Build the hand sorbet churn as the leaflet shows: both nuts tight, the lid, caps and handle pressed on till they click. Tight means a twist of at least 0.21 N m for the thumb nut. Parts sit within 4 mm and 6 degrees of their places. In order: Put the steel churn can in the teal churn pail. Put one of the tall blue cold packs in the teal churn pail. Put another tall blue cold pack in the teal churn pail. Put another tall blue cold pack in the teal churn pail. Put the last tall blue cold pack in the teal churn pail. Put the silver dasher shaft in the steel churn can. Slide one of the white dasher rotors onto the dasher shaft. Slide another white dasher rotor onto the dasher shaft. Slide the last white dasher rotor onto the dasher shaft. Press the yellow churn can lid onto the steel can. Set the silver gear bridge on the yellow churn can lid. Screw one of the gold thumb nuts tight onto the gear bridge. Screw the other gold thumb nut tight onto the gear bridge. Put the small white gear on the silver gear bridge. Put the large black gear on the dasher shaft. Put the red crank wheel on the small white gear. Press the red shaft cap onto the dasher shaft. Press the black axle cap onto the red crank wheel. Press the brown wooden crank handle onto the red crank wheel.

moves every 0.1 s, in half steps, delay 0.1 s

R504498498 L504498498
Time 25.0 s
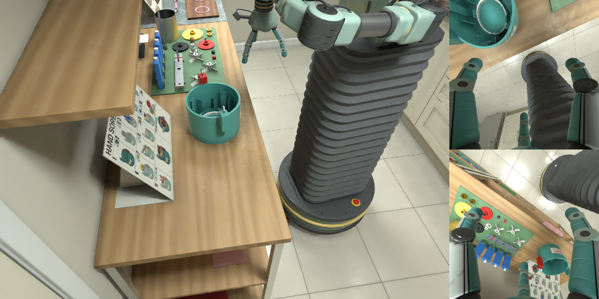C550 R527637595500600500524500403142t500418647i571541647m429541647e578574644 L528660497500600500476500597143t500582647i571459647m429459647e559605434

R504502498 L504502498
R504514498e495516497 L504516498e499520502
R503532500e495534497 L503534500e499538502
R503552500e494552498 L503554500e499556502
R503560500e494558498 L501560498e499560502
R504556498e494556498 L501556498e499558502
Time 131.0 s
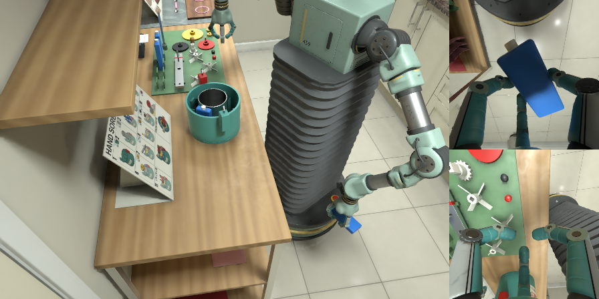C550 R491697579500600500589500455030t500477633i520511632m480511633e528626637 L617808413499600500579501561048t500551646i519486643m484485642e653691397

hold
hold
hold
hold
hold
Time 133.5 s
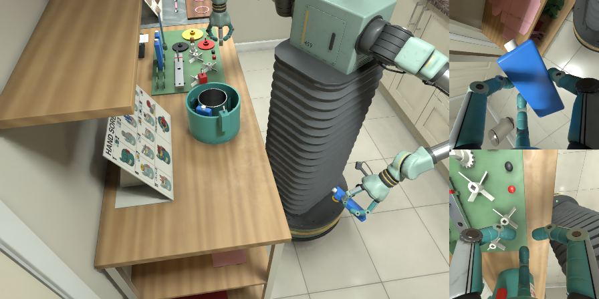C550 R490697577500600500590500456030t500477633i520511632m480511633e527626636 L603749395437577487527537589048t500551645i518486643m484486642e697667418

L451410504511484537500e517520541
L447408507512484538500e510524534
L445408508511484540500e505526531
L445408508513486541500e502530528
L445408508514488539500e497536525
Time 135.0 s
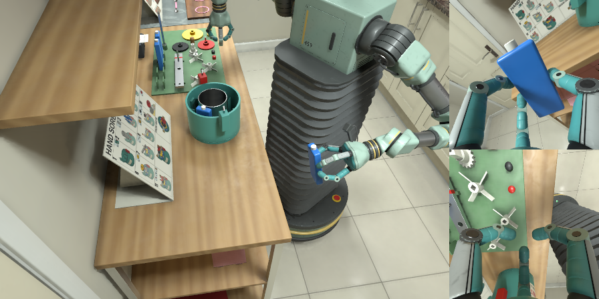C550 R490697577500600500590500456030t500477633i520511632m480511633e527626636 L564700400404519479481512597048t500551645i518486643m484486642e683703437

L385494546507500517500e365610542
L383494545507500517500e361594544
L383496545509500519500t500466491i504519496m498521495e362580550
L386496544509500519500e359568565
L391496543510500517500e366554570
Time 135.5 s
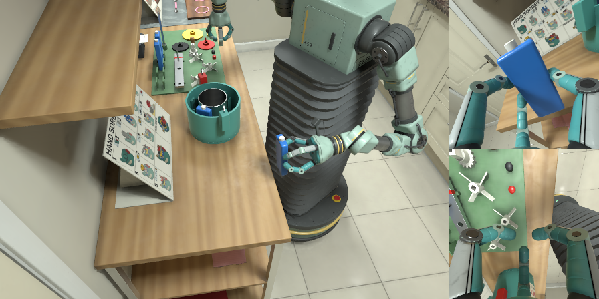C550 R489697577500600500590500456030t500477633i520511632m480511633e527626636 L538699409403507479479504598048t500551646i518486643m484486642e652723447

L399498536507500515500e381538558
L410504527e393526547
L418512516t500465491i503519497m499522495e405516538
L422516511
L421518508
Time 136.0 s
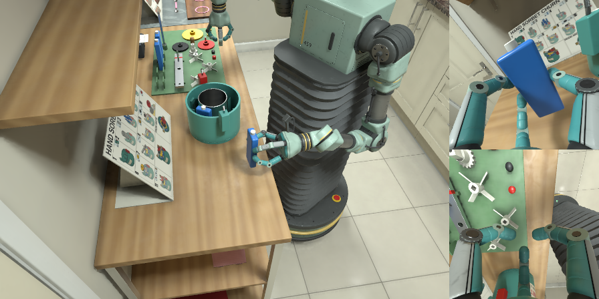C550 R490697578500600500590500456030t500477633i520511632m480511633e527626636 L516700415402500479479499598048t500551646i518486643m484485642e629729458

L421518508
L424518508
L424516508t500466491i504518496m498520495e442496486
L433514505e453494472
L446510504t500467492i505518497m498520496e466494469
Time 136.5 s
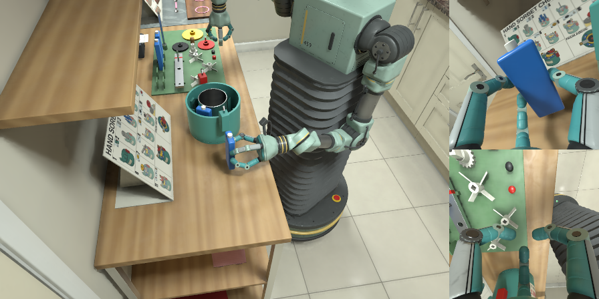C550 R489697578500600500590500456030t500477633i520511632m480511633e527626636 L498705416402500479479499598049t500551646i518486643m484485643e615729456

L466508503e476494478
L483502503t500465491i503519497m499521495
hold
hold
hold
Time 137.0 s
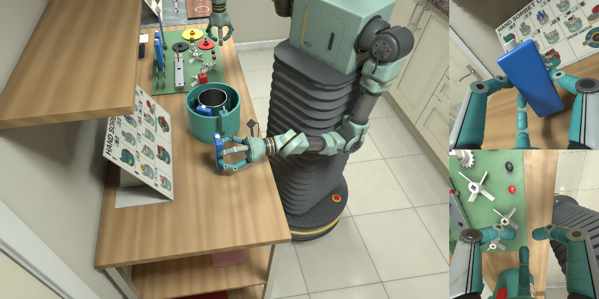C550 R490697578500600500590500456030t500477633i520511632m480511633e527626636 L492707417402500479479499598049t500551646i519486643m484485643e612728454

Lt500467491i504518496m498520495
hold
L507496497
hold
Lt500465491i502519497m500522495
Lt500464490i502520496m500522494
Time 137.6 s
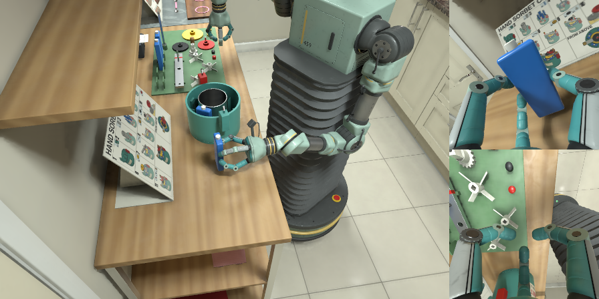C550 R490697578500600500590500456030t500477633i520511632m480511633e527626636 L492706417402500479479499598049t500551645i519486643m484485642e612728453

hold
hold
L501502498502502501500t500466491i503519496m499521495
L500508497500506503500e503498482
L499512494500508503500
L499512494499508502500
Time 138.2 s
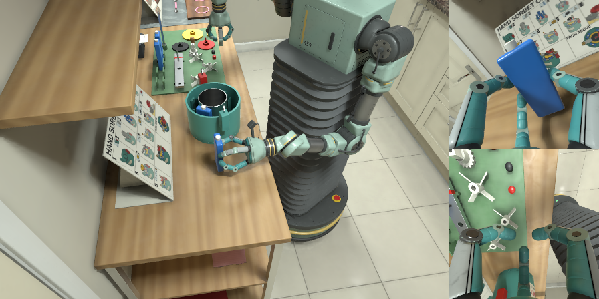C550 R490697578500600500590500456030t500477633i520511632m480511633e527626636 L492708416402500481481499598049t500551645i519486643m484485643e613728452

L499512494500508500500i504518497
L499512494500508500500
L499512494499506502500
L499510494499506502500
L500506497
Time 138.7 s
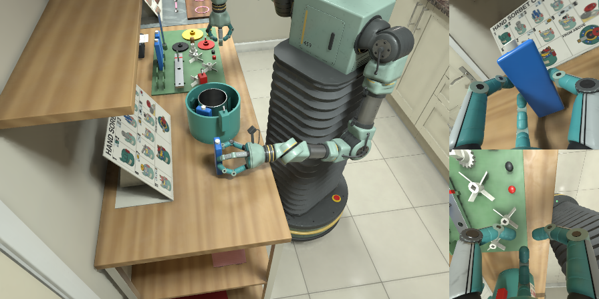C550 R490697577500600500590500456030t500477633i520511632m480511633e527626636 L491711415401499487487499599049t500551645i519486643m484485643e616727443

hold
hold
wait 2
L504500501
L504502501
L504506501
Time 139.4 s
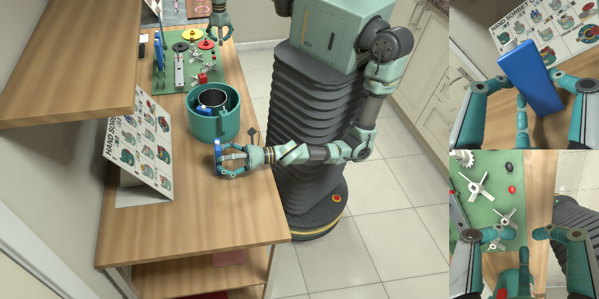C550 R490697578500600500590500456030t500477633i520511632m480511633e527626636 L491712415401499488488500599049t500551645i519486643m484485643e616726442

L503506500
L503508500
L503496500t500467492m498520496
hold
hold
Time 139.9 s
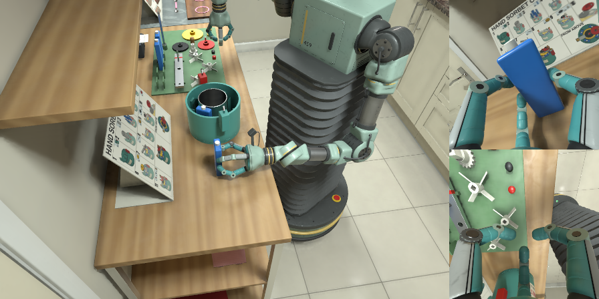C550 R490697578500600500590500456030t500477633i520511632m480511633e527626636 L491712415401499488488499599049t500551646i519486643m484485643e616726441

hold
hold
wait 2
L503500500
L503502500
L503504500
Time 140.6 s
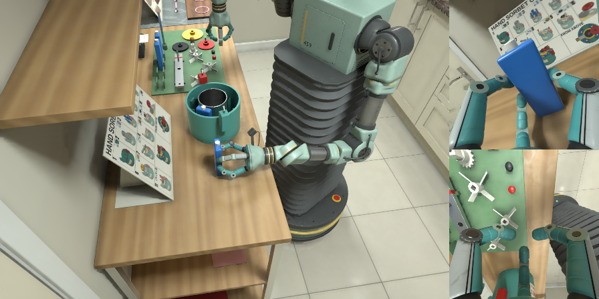C550 R490697578500600500590500456030t500477633i520511632m480511633e527626636 L491712415401499488488499599049t500551646i519486643m484485643e616726441

L503504500t500468492i504517497m497519496
L503506500
L503496500
hold
hold
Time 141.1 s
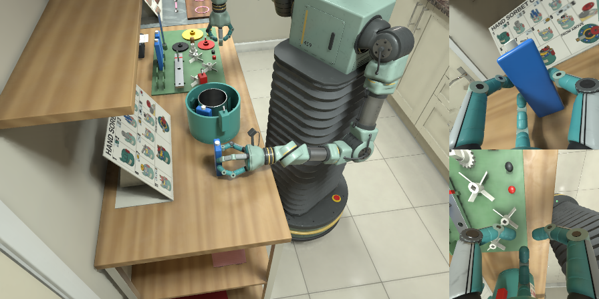C550 R490697578500600500590500456030t500477633i520511632m480511633e527626636 L491712415401499488488499599049t500551645i519486643m484485643e616726441

L503498500
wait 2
Lt500480497i501508499m500510498
Lt500497500i500502500m500502500
Lt500501500i501500500m499500500
Lt500502500i503499500m497499500
Lt500503500i504499500m496499500
Lt500505500i510496501m490496501
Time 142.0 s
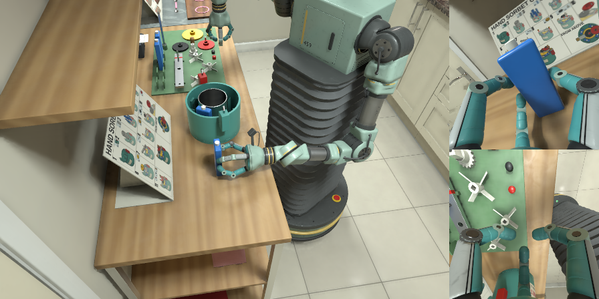C550 R490697578500600500590500456030t500477633i520511632m480511633e527626636 L491713415401499487488499599052t500554646i519484643m484484643e616726441

Lt500512500i526488502m471488503
Lt500507501i523490503m474490504
Lt500501501m482493502
Lt500495501
Lt500493500m497499500
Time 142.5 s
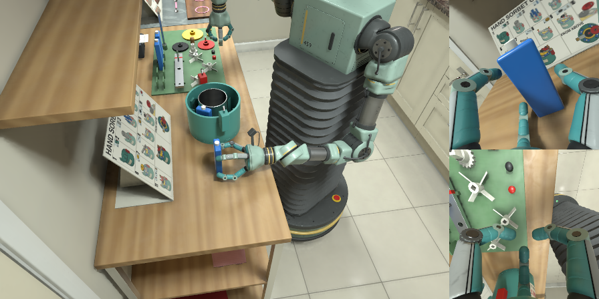C550 R490697578500600500590500456030t500477633i520511632m480511633e527626636 L491713415401499488488499599095t500562647i545473646m456473647e616726441

Lt500493500m498500500
Li501500500
hold
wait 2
L503498502
L502498504
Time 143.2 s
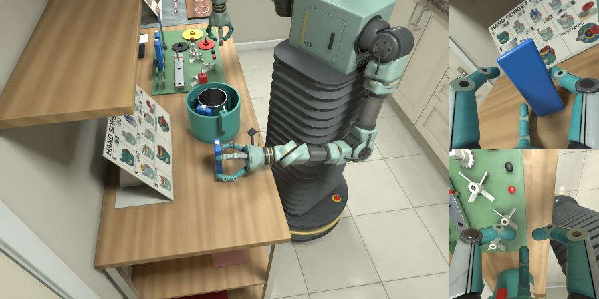C550 R490697578500600500590500456030t500477633i520511632m480511633e527626636 L491713415401499488488499599092t500555647i546473646m454473647e616726441

hold
L502496504
L509494501
L525490503
L542488503
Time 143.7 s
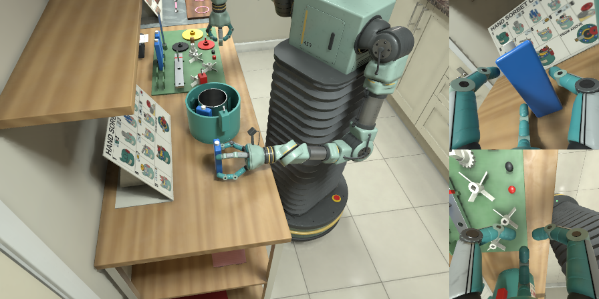C550 R490697578500600500590500456030t500477633i520511632m480511633e527626636 L492712416401499488488499599092t500554647i546473646m454473647e616726442

L553484505
L557482506
L560480505
L559482503501500498500
L557480496502500497500
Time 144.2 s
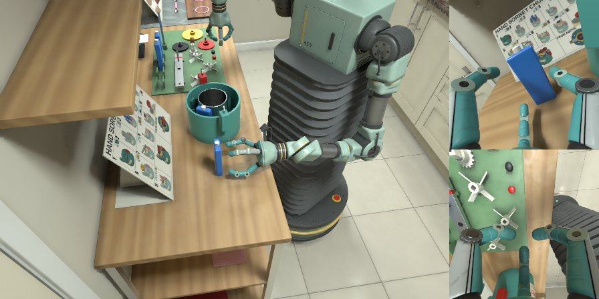C550 R490697578500600500590500456030t500477633i520511632m480511633e527626636 L504709417401499487487499599092t500554647i546473646m454473647e628727445

L554476482504500491500t500507500i507496500m494496500
L555470463509500484500t500509500i508495500m492495500
L556462444512500476500t500507500m493496500
L561456428515498469500
L566450417517498465500
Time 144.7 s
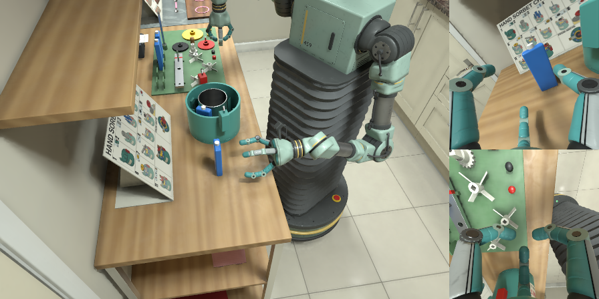C550 R490697578500600500590500456030t500477633i520511632m480511633e527626636 L516703409402513488487494599109t500563647i554469647m446469647e634725437

L571448413518496461500
L571448413518496461500
L570450415518494461500e525416371
L569450416516494463500e525408381
L565452421515494464500e523404394
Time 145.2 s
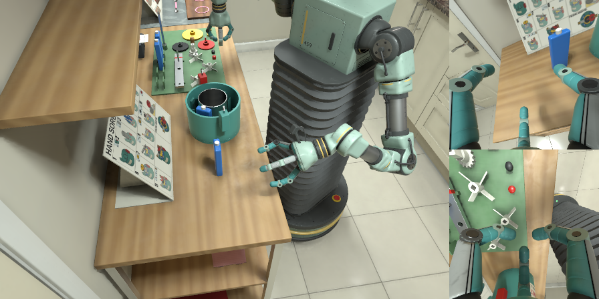C550 R490697577500600500590500456030t500477633i520511632m480511633e527626636 L531694391410542488481486597110t500563647i554469646m446469647e640709410

L559456429516496467500e523406408
L553462445512496472500e519416428
L550464467510494475500t500505500i505497500m495497500
L552464492510494475500t500513500i512493500m488493500
L558458514510494472500t500517500i516491500m484491500
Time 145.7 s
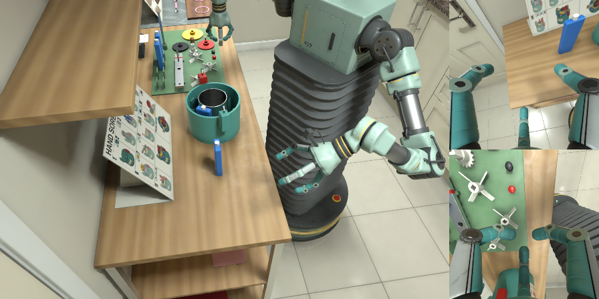C550 R490697577500600500590500456030t500477633i520511632m480511633e527626636 L543686380422561490473481594121t500568647i559466647m441466647e646691394

L569452527513494468500
L577448532512492465500t500507500
L582446533514490463500e517400455
L584446534513488460500t500501500e509402460
L585444535513488460500e502404465
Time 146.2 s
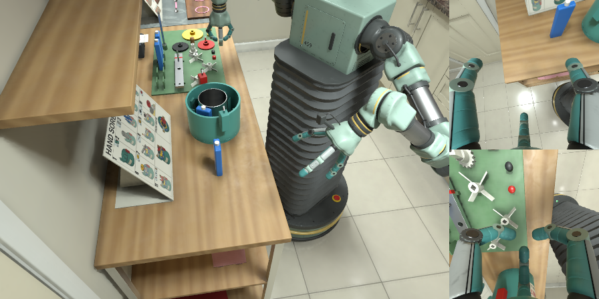C550 R490697577500600500590500456030t500477633i520511632m480511633e527626636 L560676387440580492462481590143t500582647i571459646m429459647e650671384

L585444535513488460500
L584444534512488462500
L582446536510488461500
L582446536510488461500
L582446536509488460500e502408490
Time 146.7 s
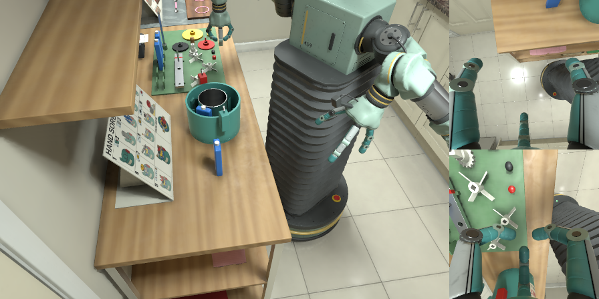C550 R490697577500600500590500456030t500477633i520511632m480511633e527626636 L578665395467594495448486584143t500582647i571459647m429459647e651650379

Re497498498 L582446536509488460500e508408496
L579448533508488461500e513412502
L571454528507488466500e514424505
L559460524505490472500e515436506
L545470519502492480500
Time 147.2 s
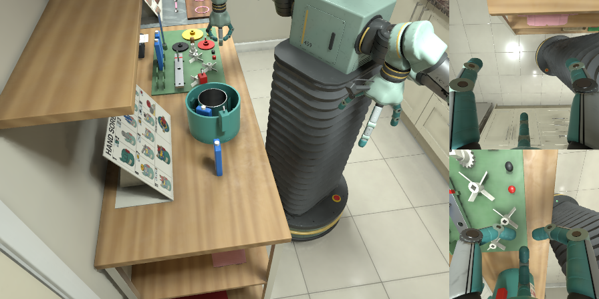C550 R490697577500600500590500456030t500477633i520511632m480511633e527625636 L593656402492600499439496579143t500582647i571459647m429459647e653635379

L533478516503494485500
hold
hold
L503498500
hold
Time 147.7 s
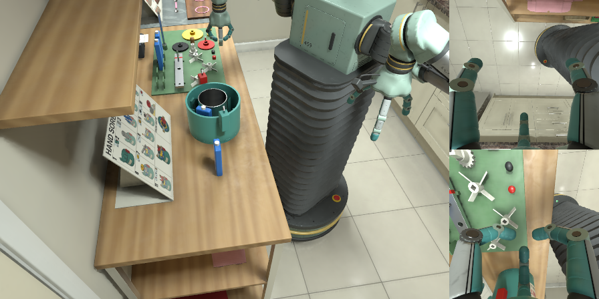C550 R490697577500600500590500456030t500477633i520511632m480511633e527625636 L599652404500600500436500577143t500582647i571459647m429459647e654629380

hold
R494496498499498494500
R486496495496498488500
R474494489492496480500
R466494486488496472500
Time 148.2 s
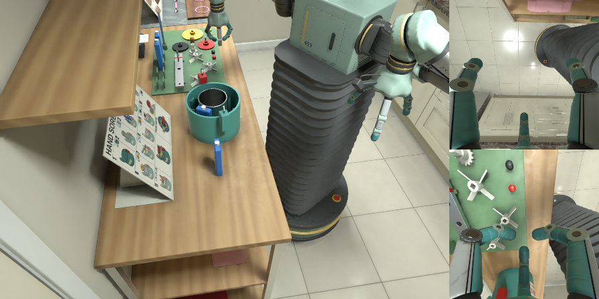C550 R488697576506600498590494457030t500477633i520511632m480511633e523626635 L599652404500600500436500577143t500582647i571459647m429459647e654629380

R457492482485494465500
R449492479484492460500
R446490472483490459500
R445488464483490459500
R445488457480488459500
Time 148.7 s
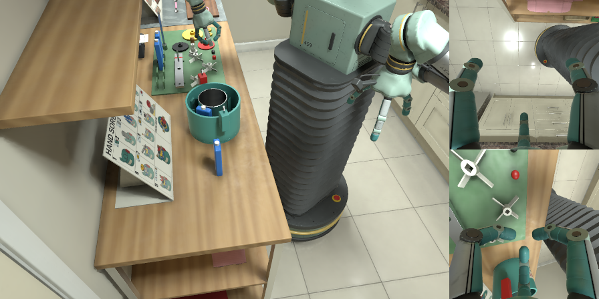C550 R477695571535593488586463465030t500477633i520511632m480511633e506631627 L599652404500600500436500577143t500582647i571459647m429459647e654629380

R445486449479488461500
R448486439478486462500
R448484427478486465500
R452480408476484468500
R455476390475482473500
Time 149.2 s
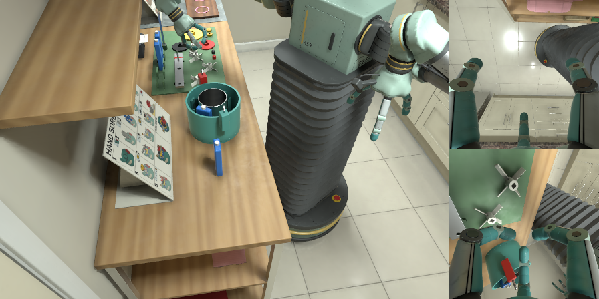C550 R466692556561576480574435481030t500477633i520511632m480511633e487643610 L599652404500600500436500577143t500582647i571459647m429459647e655629380

R465474375477480484500e422534392
R478474367480480493500
R490472364482480505500
R500472364483482510500
R508474364487482515500
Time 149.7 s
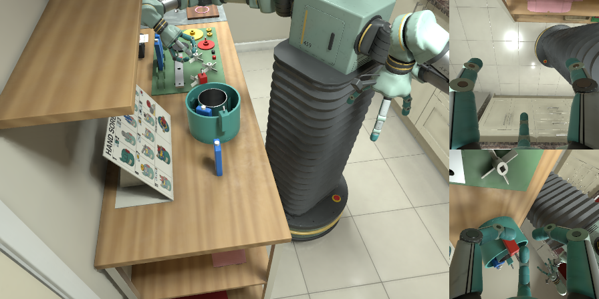C550 R461687528569569479571430503030t500477633i520511632m480511633e473649588 L599652404500600500436500577143t500582647i571459647m429459647e655628380

R512474364489482519500
R518476363491482523500
R520478363492482526500
R527480365492482529500
R531482365494480530500
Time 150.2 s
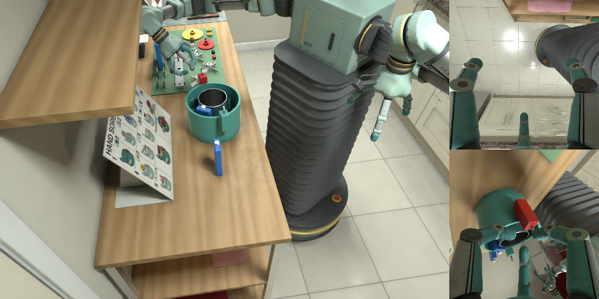C550 R465682498559579483580444518030t500477633i520511632m480511633e467650567 L599652404500600500436500577143t500582647i571459647m429459647e655628380

R535484366494480533500
R538488366496480534500
R540490367498480535500
R543492366499480533500
R544494367500478534500e513476363
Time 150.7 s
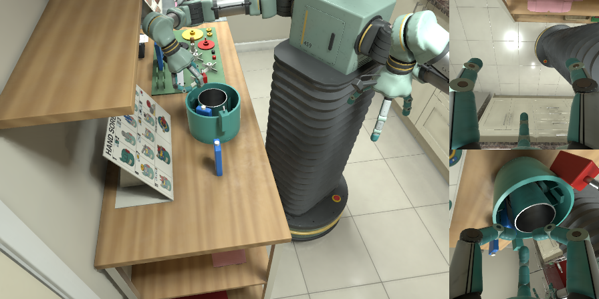C550 R473681468540591489588465533030t500477633i520511632m480511633e465647541 L599652404500600500436500577143t500582647i571459647m429459647e655628380

R544496367500478534500e523474360
R546500368503478534500e534470358
R546504371503478534500e544470360
R547510374503478534500
R545516380504480532500
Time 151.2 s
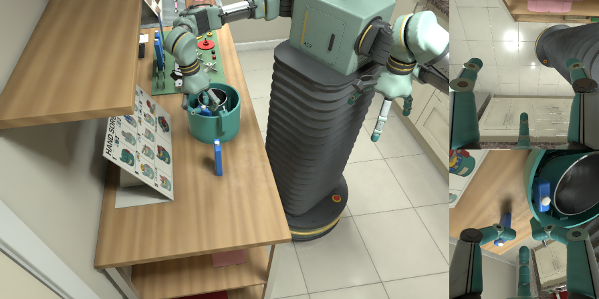C550 R481681442520598495587484546030t500477633i520511632m480511633e470641517 L599653403500600500436500577143t500582647i571459647m429459647e655629380

R540522394505482528500
R534528414503484524500
R525526437502488518500
R517524458501492513500
R509514480
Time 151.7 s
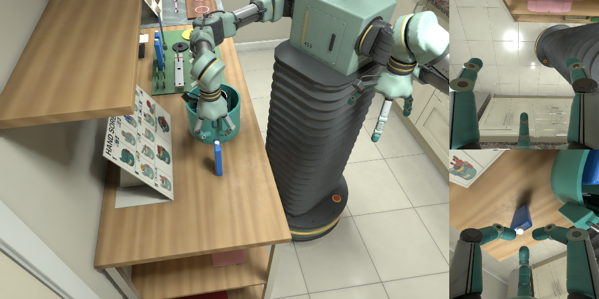C550 R489688421501600500582499557030t500477633i520511632m480511633e485637491 L599653403500600500436500577143t500582647i571459647m429459647e654628380

hold
hold
hold
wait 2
R501498506
R500498507
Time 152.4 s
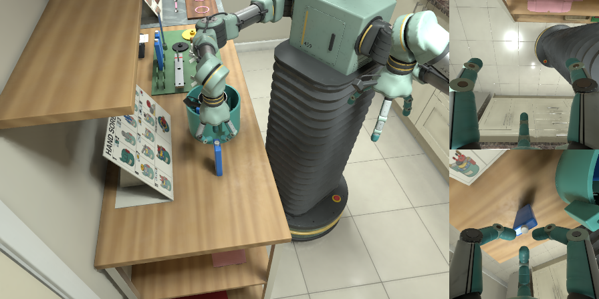C550 R489689419500600500582500557030t500477633i520511632m480511633e486638490 L599653403500600500436500577143t500582647i571459647m429459647e655628380

hold
hold
hold
R502508501500498500500
R503520502500494500500
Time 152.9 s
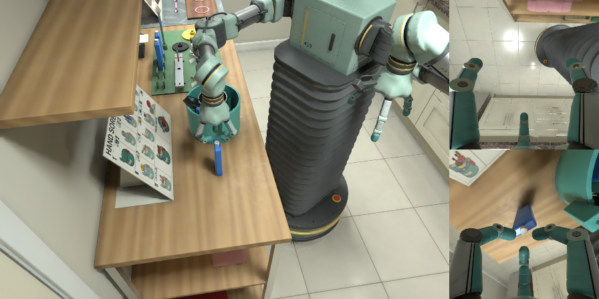C550 R489689420500600500582500557030t500477633i520511632m480511633e486638490 L599653403500600500436500577143t500582647i571459647m429459647e655628380

R503528502500492500500
R503528502
R500524503500496500500
R500520503
hold
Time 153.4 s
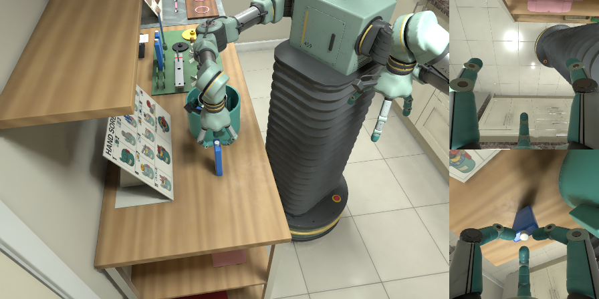C550 R489695420500600500580500561030t500477633i520511632m480511633e486642490 L599653403500600500436500577143t500582647i571459647m429459647e655628380

R502504504
hold
hold
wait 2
R500500503
R500502503
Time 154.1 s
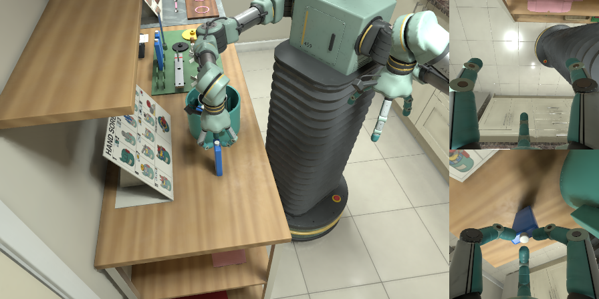C550 R490696420500600500579500561030t500477633i520511632m480511633e486643490 L599653403500600500436500577143t500582647i571459647m429459647e655628380

R500504503
R502504504
R502504504
R502504504
R499504504
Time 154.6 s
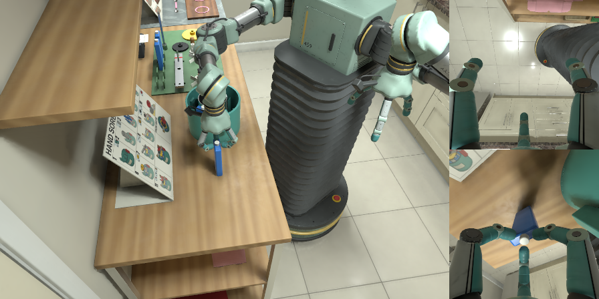C550 R490697419500600500579500561030t500477633i520511632m480511633e486643490 L599653403500600500436500577143t500582647i571459647m429459647e655628380

R499506504
R500498503
R500496503i501501502
hold
Ri501501502
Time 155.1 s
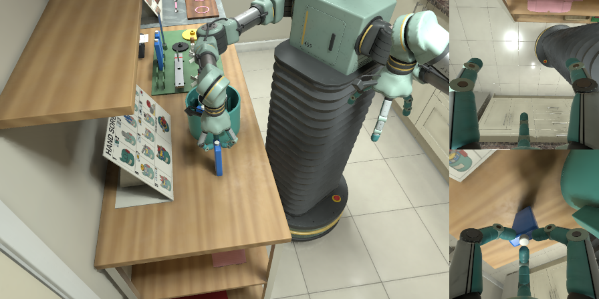C550 R490697419500600500579500561030t500477633i520511632m480511633e487643490 L599653403500600500436500577143t500582647i571459647m429459647e655628380

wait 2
Rt500501500m501500500
R500498503499500502500i500500501
Rt500504500i497498501m504498500
R500496503t500511500i490494500m510494500
Rt500505497i493496496m507496496
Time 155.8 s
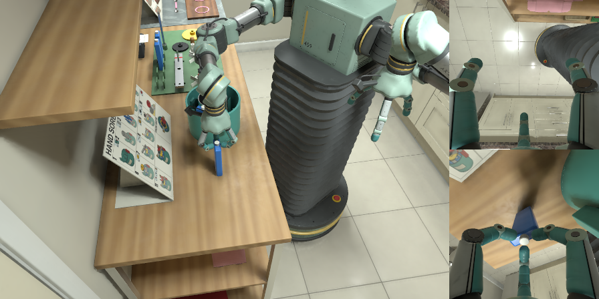C550 R490697419500600500579500561021t500482633i516509633m484510633e486643490 L599652403500600500436500577143t500582647i571459647m429459647e655628380

Rt500510493i486492489m515491488
Rt500515487i481489480m521487478
Ri483489484m517489483
Rt500510493i487492490m513492489
Rt500509494i488492491m512492491
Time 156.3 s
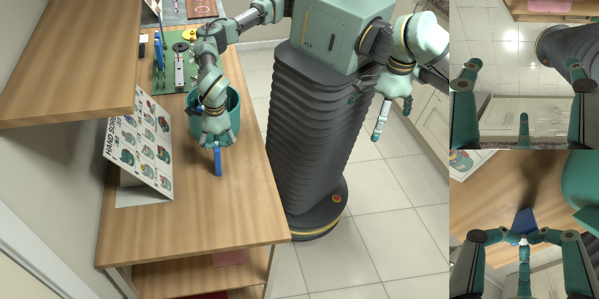C550 R490697419500600500579500561011t500486630i511507629m489507629e486643490 L599653403500600500436500577143t500582647i571459647m429459647e655628380

R499496504m512492490
Rt500509493
hold
hold
hold
R502496504
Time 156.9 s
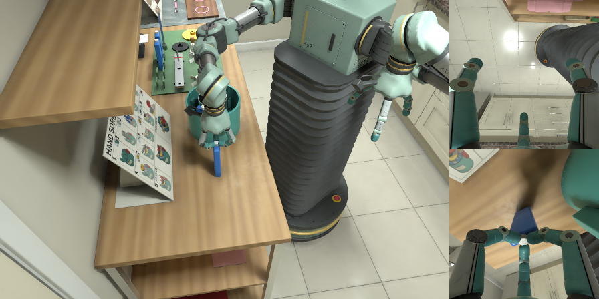C550 R489697419500600500579500561011t500485630i511507630m489507630e486643490 L599653403500600500436500577143t500582647i571459647m429459647e655628380

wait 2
R500488503
R499480504499500502500i489491490
R499470504
R501466506
R502466504t500510492i488491489m513491488
R500468503t500512491i485490487m515490486
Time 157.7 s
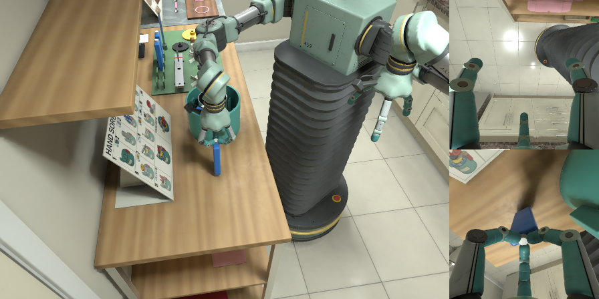C550 R489694420499600499579501561011t500485630i512507630m489507630e486641491 L599653403500600500436500577143t500582647i571459647m429459647e655628380

R500478503t500514489i483488485m517488483
Rt500515488i482488483m518488481
hold
hold
R510486514500504497500
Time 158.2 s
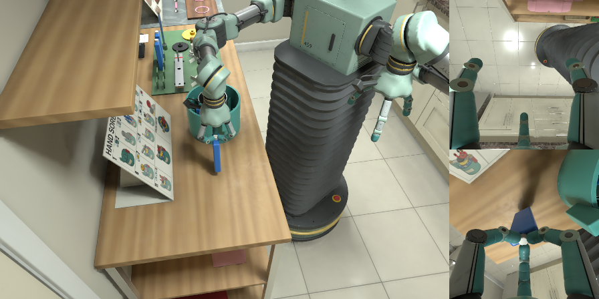C550 R489690419499600500579501561011t500485630i512507630m489507629e486638490 L599653403500600500436500577143t500582647i571459647m429459647e655628380

R519474525498508496500
R530456541497512493500
R536444552497516490500
R545432565498520489500
R549424576499524487500
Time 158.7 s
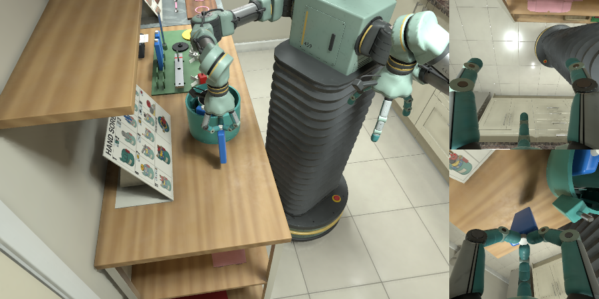C550 R495682427504600498585498553011t500485630i512507630m489507629e481636497 L599652403500600500436500577143t500582647i571459647m429459647e655628380

R551418584500526486500
R549416590502528487500
R540420596504528491500e474478550
R530424604505528496500i483487483m518487481e476478552
R515434608506528502500e476474559
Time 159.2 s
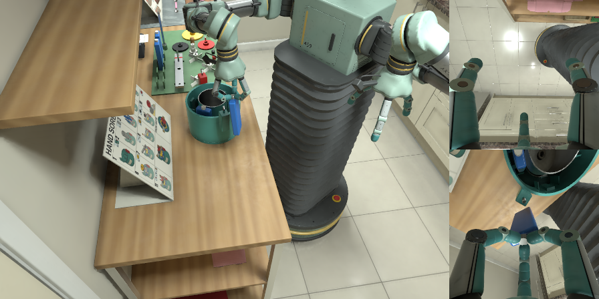C550 R504666444510599497593491537011t500485630i512507630m489507629e475632507 L599653403500600500436500577143t500582647i571459647m429459647e655628380

R505444608507528507500e475462570
R493466600506524512500e479462568
R486486586505520513500e482470563
R484502565505514511500
R485508546503510510500
